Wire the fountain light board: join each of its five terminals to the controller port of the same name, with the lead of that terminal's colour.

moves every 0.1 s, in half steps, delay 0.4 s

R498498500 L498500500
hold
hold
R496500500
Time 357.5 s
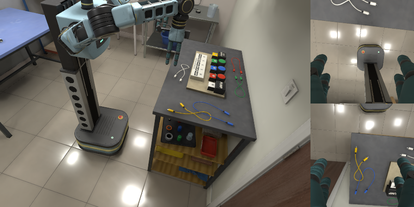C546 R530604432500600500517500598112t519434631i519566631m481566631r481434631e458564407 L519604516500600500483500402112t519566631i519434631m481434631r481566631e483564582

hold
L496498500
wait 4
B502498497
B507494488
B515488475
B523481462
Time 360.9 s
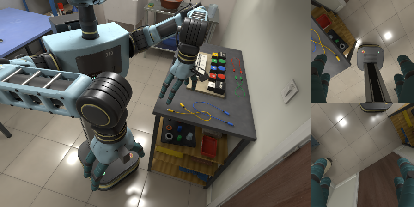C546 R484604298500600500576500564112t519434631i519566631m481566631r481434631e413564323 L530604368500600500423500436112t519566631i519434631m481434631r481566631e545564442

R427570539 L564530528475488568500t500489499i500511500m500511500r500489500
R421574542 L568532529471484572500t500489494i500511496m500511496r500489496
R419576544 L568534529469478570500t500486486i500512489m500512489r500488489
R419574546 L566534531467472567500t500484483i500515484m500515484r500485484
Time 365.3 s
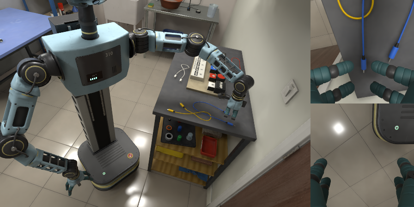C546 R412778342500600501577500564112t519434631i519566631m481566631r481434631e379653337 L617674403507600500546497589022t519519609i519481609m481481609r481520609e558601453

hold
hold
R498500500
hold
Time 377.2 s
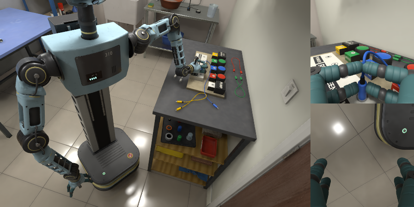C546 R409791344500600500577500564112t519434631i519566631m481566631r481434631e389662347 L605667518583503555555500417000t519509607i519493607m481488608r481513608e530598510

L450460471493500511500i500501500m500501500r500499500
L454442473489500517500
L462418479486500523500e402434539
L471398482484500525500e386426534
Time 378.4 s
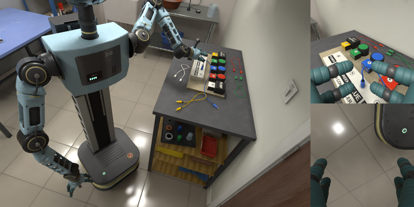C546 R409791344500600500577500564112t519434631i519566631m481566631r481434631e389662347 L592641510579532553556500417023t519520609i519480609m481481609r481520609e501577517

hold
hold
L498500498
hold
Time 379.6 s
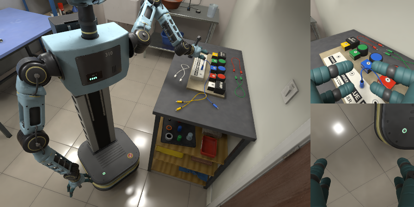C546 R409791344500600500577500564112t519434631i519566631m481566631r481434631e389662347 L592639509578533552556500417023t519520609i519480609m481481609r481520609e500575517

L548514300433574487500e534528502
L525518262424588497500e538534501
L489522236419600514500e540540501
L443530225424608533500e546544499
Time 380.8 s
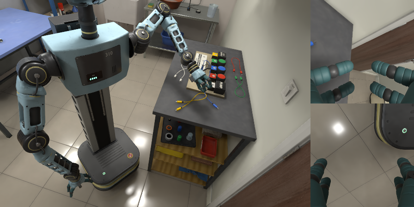C546 R409791344500600500577500564112t519434631i519566631m481566631r481434631e389662347 L582652422549546426481423439023t519520609i519480609m481481609r481520609e516589516

L488566591593494516500e546526471
L514542589586484500500e542520469
L528522578572480491500e534516474
L530508562557482486500e527512480
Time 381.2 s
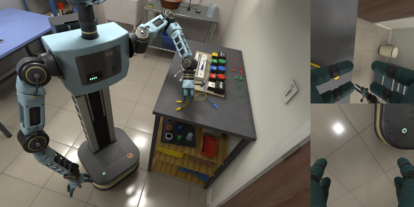C546 R409791344500600500577500564112t519434631i519566631m481566631r481434631e389662347 L557671418497579439490439421023t519520609i519480609m481481609r481520609e525596513

L525502542539486487500
L516500525523492490500
L507498512
hold
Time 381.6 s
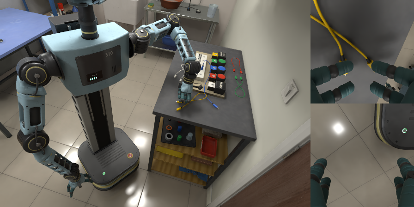C546 R409791344500600500577500564112t519434631i519566631m481566631r481434631e389662347 L557681433494598483497482402023t519520609i519480609m481481609r481519609e532599508

hold
hold
L494516500
L492532501
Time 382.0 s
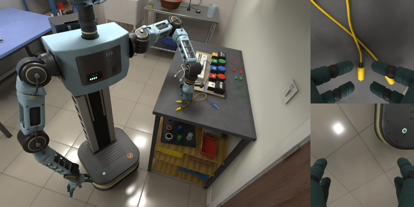C546 R409791344500600500577500564112t519434631i519566631m481566631r481434631e389662347 L561681439500600500503500400023t519520609i519480609m481481609r481519609e534600506

L492546503
L496546502
L496542502
L498534500
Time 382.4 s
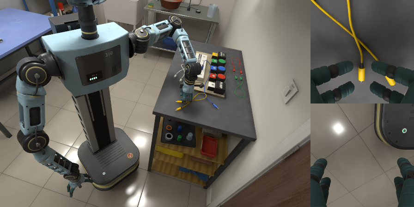C546 R409791344500600500577500564112t519434631i519566631m481566631r481434631e389662347 L560683439500600500503500400023t519520609i519480609m481481609r481519609e534600506

L498526500
L498520500
L496514502
Lt500501502
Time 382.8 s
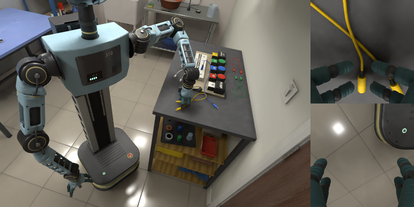C546 R409791344500600500577500564112t519434631i519566631m481566631r481434631e389662347 L560690439500600500503500400023t519520609i519480609m481481609r481519609e537601504

hold
Lt500502503
Lm500499501r500501501
Lt500503504
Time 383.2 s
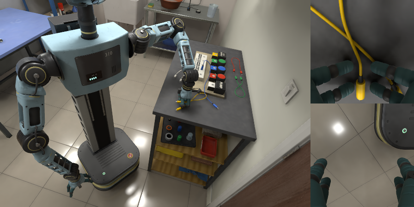C546 R409791344500600500577500564112t519434631i519566631m481566631r481434631e389662347 L560692439501600500503500400022t519518607i519480609m481481609r481519609e538602503

Lt500497503i500505501m500504501r500496501
Lt500497502i500505500
Lt500502501m500504500r500495500
Lt500503501i500505500m500505500r500495500
Li500505500m500505500r500495500
Lt500502502
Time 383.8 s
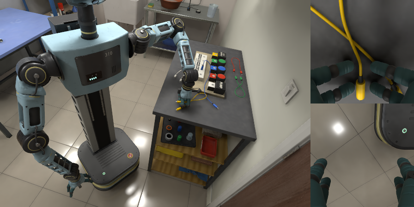C546 R409791344500600500577500564112t519434631i519566631m481566631r481434631e389662347 L560692439501600499503499400019t519518608i519482609m481482609r481518609e537602503

Li500505500m500499500r500501500
Lt500502502i500505500m500498500r500501500
Li500505500
Li500505500
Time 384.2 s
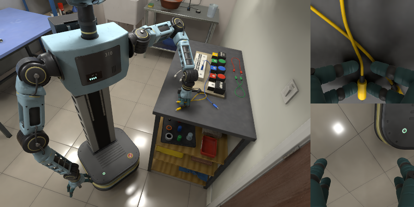C546 R409791344500600500577500564112t519434631i519566631m481566631r481434631e389662347 L560692439501600499503499400015t519519607i519488609m481487609r481513609e537602503

Li500505500
Li500505500
Li500505500
Lt500499500i500503497m500504498r500496498
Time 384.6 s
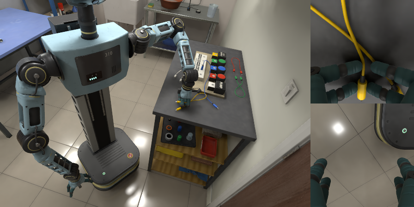C546 R409791344500600500577500564112t519434631i519566631m481566631r481434631e389662347 L560692439501600499503499400010t519519607i519493609m481486608r481514608e537602503

Lt500493497i500509491m500512493r500488492
Lt500488493i500514484m500518486r500482486
L498504504t500488492i500514485m500518485r500482485
L498496506t500488492i500513487m500518485r500482485
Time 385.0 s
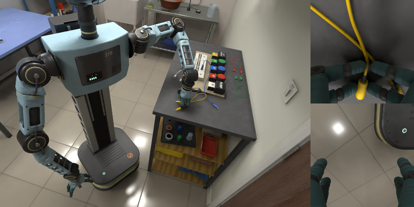C546 R409791344500600500577500564112t519434631i519566631m481566631r481434631e389662347 L560692439501600499503499400005t519519607i519498609m481485608r481514608e537602503

L498482506r500482485
L498466504
L508438497
L523410490500498500500
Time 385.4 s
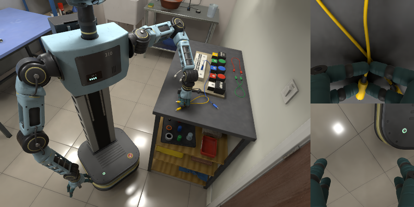C546 R409791344500600500577500564112t519434631i519566631m481566631r481434631e389662347 L560692439501600500503500400000t519516607i519501605m481488607r481512607e538602503

L545390485500486500500i500513487
L565384483498470498500
L581392484496450498500
L593406485496436496500
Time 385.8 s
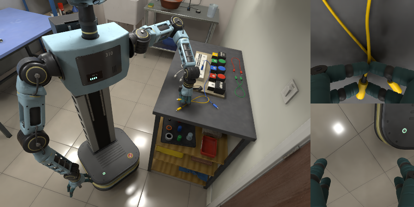C546 R409791344500600500577500564112t519434631i519566631m481566631r481434631e389662347 L561686439500600500503500400000t519516607i519501605m481489607r481511607e536601505

L599424487496426496500
L602442491496422494500
L604460493494420494500
L606474497493418492500
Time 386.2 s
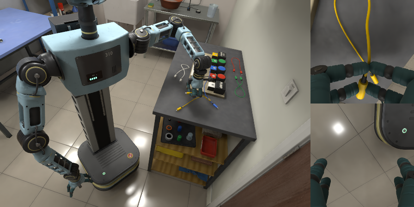C546 R409791344500600500577500564112t519434631i519566631m481566631r481434631e389662347 L572668437501600499521498402000t519516607i519501605m481489607r481511607e536600505

L608488498493418492500r500481485
L612502498495418492500
L616518498495422492500
L622534497495426492500m500518485e543512427
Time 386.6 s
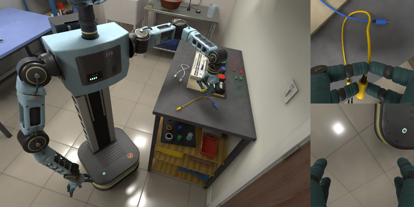C546 R409791344500600500577500564112t519434631i519566631m481566631r481434631e389662347 L589659435504600497561495421000t519515606i519501605m481489607r481511607e541601499

L618554496495438492500e544516415
L606576493498454494500i500513488e539520405
L583596488500472494500
L561610486r500481484
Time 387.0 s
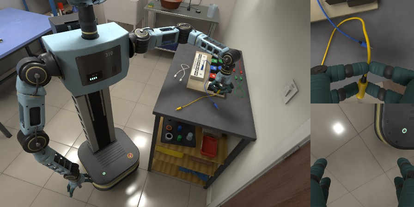C546 R409791344500600500577500564112t519434631i519566631m481566631r481434631e389662347 L609659435508600497590491457000t519515607i519501605m481488607r481511608e547603491

L539608485
L523598490
L512578495
L504556498
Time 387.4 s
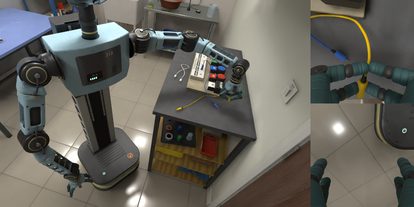C546 R409791344500600500577500564112t519434631i519566631m481566631r481434631e389662347 L626672433510599497598490481000t519515607i519502605m481488608r481511608e554606475

L500534500
hold
hold
hold
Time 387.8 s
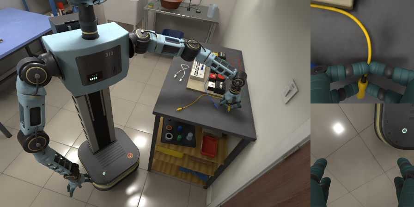C546 R409791344500600500577500564112t519434631i519566631m481566631r481434631e389662347 L630688431511599497598489482000t519515607i519502605m481488608r481511608e556613463

hold
hold
hold
hold
L496496502
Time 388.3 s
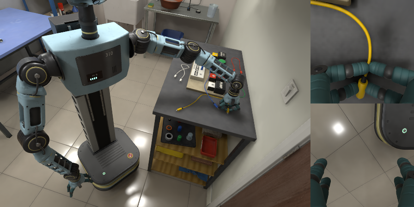C546 R409791344500600500577500564112t519434631i519566631m481566631r481434631e389662347 L630691431512599498598488482000t519515607i519502605m481488608r481511608e556615461

Li500513488
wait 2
Lr500482484
Lt500492495i500506494m500513490r500487489
Lt500499500i500491501m500502497r500498497
Lt500504502i500480504m500493501r500507501
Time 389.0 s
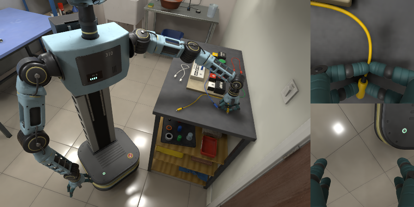C546 R409791344500600500577500564112t519434631i519566631m481566631r481434631e389662347 L630691431512599498598488482000t519515607i519502605m481488608r481511608e556615462

Lt500505502i500479504m500492501r500508501
Li500482503m500492501r500509501
Li500492501m500496501r500505500
Li500498500r500502500
Lr500499500
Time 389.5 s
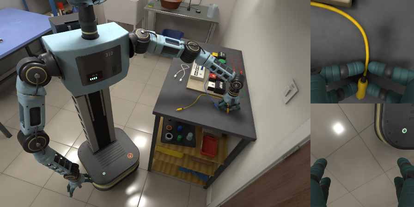C546 R409791344500600500577500564112t519434631i519566631m481566631r481434631e389662347 L630691431512599498598488482009t519516608i519491607m481485608r481514608e556615462

Lr500499500
hold
L498490500
L494480500500498500500
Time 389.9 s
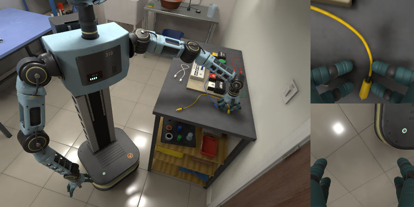C546 R409791344500600500577500564112t519434631i519566631m481566631r481434631e389662347 L630691431512599498598488482024t519520609i519480609m481480609r481521609e556615462

L482456507502490502500
L469436512506476506500
L455436519511458509500
L446448524515444513500
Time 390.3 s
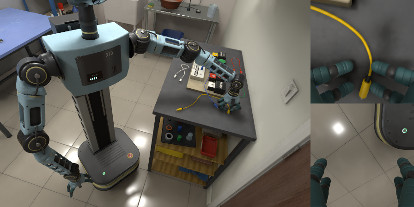C546 R409791344500600500577500564112t519434631i519566631m481566631r481434631e389662347 L630691431512599498598488482024t519520609i519480609m481480609r481520609e556615462

L442468526519434515500
L440482526519430517500
L438490526519430517500
L436494529519434515500
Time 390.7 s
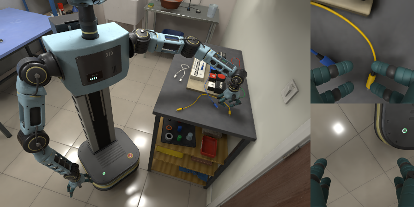C546 R409791344500600500577500564112t519434631i519566631m481566631r481434631e389662347 L625682434509600503600491497024t519520609i519480609m481480609r481520609e556610468

L442496526515448513500
L453498521511464509500
L469500514506480506500
hold
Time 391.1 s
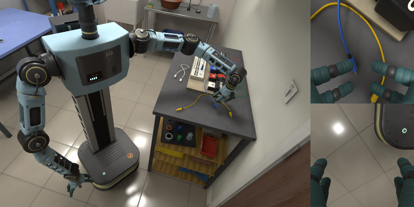C546 R409791344500600500577500564112t519434631i519566631m481566631r481434631e389662347 L616679438497599514594498535024t519520609i519480609m481480609r481520609e555608472

hold
hold
hold
L500514498498498500500
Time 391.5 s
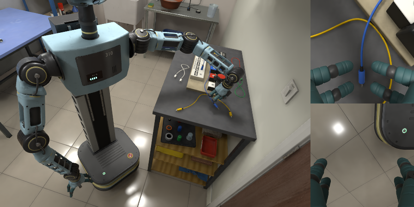C546 R409791344500600500577500564112t519434631i519566631m481566631r481434631e389662347 L608679441489598519585499553024t519520609i519480609m481480609r481520609e554608475

L502530496496498500500
L502544496
L500548498
L500546500
L498540500
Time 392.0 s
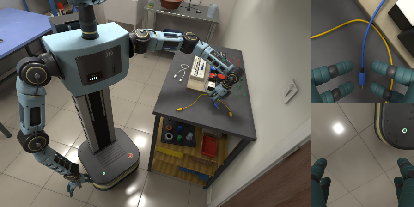C546 R409791344500600500577500564112t519434631i519566631m481566631r481434631e389662347 L608679442488597519585500553024t519520609i519480609m481480609r481520609e554608475

L498532500
L498524500
L498514500
hold
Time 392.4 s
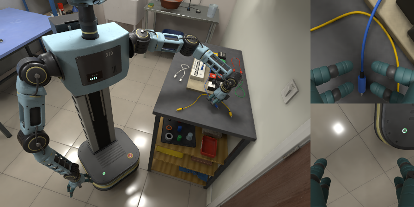C546 R409791344500600500577500564112t519434631i519566631m481566631r481434631e389662347 L609687441488598518584501554024t519520609i519480609m481480609r481520609e555611472

L498508500m500500501
Lr500500502
hold
Lm500500502
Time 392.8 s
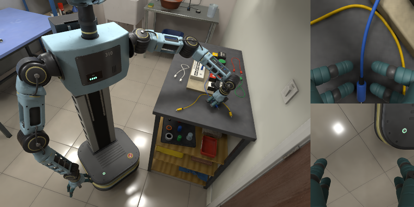C546 R409791344500600500577500564112t519434631i519566631m481566631r481434631e389662347 L609691441488598517584501554024t519520609i519480609m481480608r481519608e555612471

Lt500495500i500505500m500504501r500496501
hold
Lt500495500i500505500m500504501
Lt500495500i500505500m500504501r500497501
Lt500495500i500505500r500497502
Lt500495500i500505500m500503502r500497502
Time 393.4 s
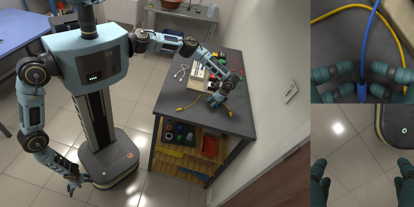C546 R409791344500600500577500564112t519434631i519566631m481566631r481434631e389662347 L609691441489598517584501554022t519519609i519481609m481481608r481519608e555612471

Lt500495500i500505500m500498502r500502502
Lt500495500i500505500
Lt500495500i500505500
Lt500495500i500505500
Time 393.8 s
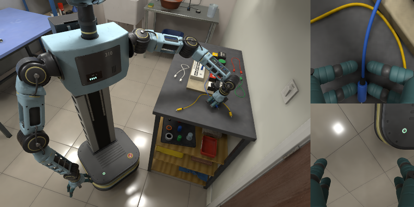C546 R409791344500600500577500564112t519434631i519566631m481566631r481434631e389662347 L609692441488598517584501554009t519512609i519487609m481486607r481514607e555613471

Lt500499499i500501499m500499502r500501502
Lt500494495i500509493m500507497r500493497
Lt500489490i500517485m500514491r500486491
Lt500486487i500520480m500518486r500482486
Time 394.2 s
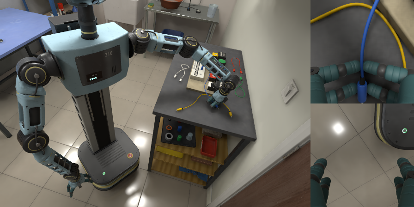C546 R409791344500600500577500564112t519434631i519566631m481566631r481434631e389662347 L609692441488598517584501554000t519507609i519491610m481486607r481514607e555613471

L498498502t500487488i500520481r500483487
L496490500
L496476500t500488490i500518484m500516488
L496460500t500490492i500515487m500513491r500487491
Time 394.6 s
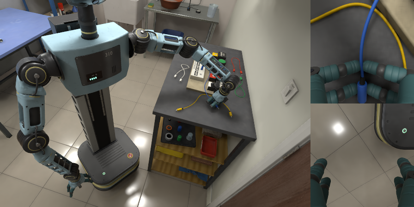C546 R409791344500600500577500564112t519434631i519566631m481566631r481434631e389662347 L609692441488598517584501554000t519507609i519492609m481488606r481512606e555613471

L498434506t500493495i500512492m500509495r500491495
L503404518498496498500t500494496i500509494m500507496r500493496
L504386526490484499500
L504388530478464500500t500493495i500511492m500509494r500491494
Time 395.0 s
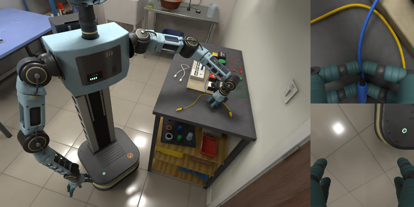C546 R409791344500600500577500564112t519434631i519566631m481566631r481434631e389662347 L609691441488598517584501554000t519506608i519493608m481489606r481512606e555612471

L504398530468446500500t500492494i500513490m500511492r500489492
L504408528462436501500t500491493i500515488m500513491r500487490
L504416528460434501500t500490491i500516486m500514489r500485488
L504422530460434501500t500488490i500518484m500516487r500484486
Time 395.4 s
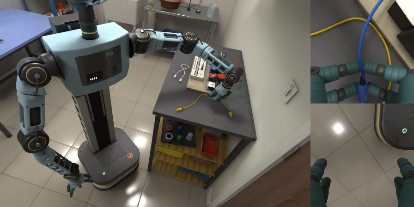C546 R409791344500600500577500564112t519434631i519566631m481566631r481434631e389662347 L610677443488598515583501556000t519506608i519493608m481488607r481512608e554608477

L507428538458434503500i500518483m500516486r500483485
L509434545458432505500
L512442553456434505500t500488490r500483486
L512454561456434507500t500489491i500517485m500515488r500485487e456498557
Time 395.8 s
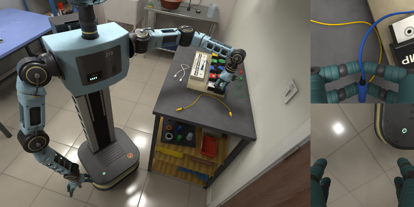C546 R409791344500600500577500564112t519434631i519566631m481566631r481434631e389662347 L611662447488599492560514578000t519506608i519493608m481489607r481512607e549603487

Re504498496 L513464567456436507500t500491493i500515488m500512491r500487490e454504553
L513476571457436509500t500493495i500511492m500508494r500491494
L515484573455436509500t500494497i500509494m500507496r500493496
L515494573455438511500t500494496r500493495
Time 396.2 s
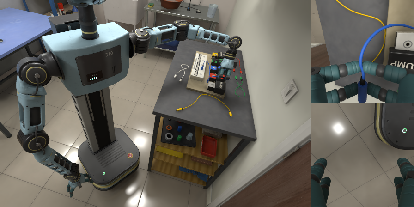C546 R409791344500600500577500564112t519434631i519566631m481566631r481434631e389662347 L612650453494593465527535590000t519505608i519493608m481489607r481512607e543601497

L515496575453438511500
L515498573453440511500i500511492m500508494r500491494
L515500573451440511500t500492494i500513490m500510493r500489492
L515500571451440513500t500491493i500514488m500512491r500487490
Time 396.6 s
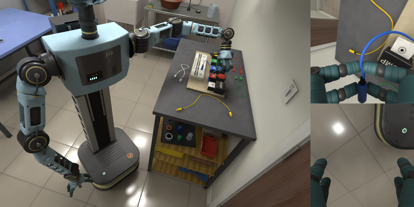C546 R409791344500600500577500564112t519434631i519566631m481566631r481434631e389662346 L615646464508582443492558581000t519506608i519493608m481488607r481512608e535601505

L513502571449442516500t500490491i500516486m500514489r500486488e461530521
L513502569449442516500t500489490i500517484m500515487r500484486e463534521
L513502567447444516500t500488489i500519482m500517485r500483485e465540516
L515502567447446516500i500519483m500516486e467536512
